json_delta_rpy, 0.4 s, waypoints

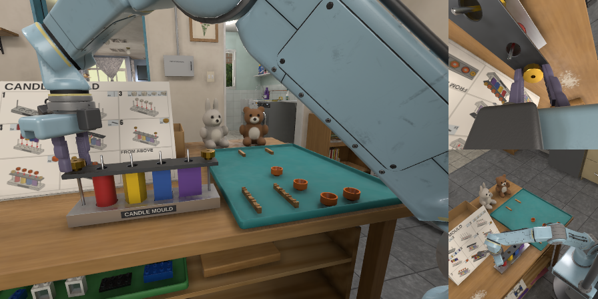R 418 488 113, 0 0 -100, -88 48 0, 29. Base. Camera -26 321 232, 94 -23 -25, -24 -97 -1

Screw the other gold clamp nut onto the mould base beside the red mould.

{"arm": {"position": {"x": -1.5, "y": -2.1, "z": 0.0}, "rotation": {"roll": -0.4, "pitch": 0.3, "yaw": -10.3}, "grip": 0.28}, "base": {"forward": 0.0, "left": -0.2, "turn_left": 0.0}}
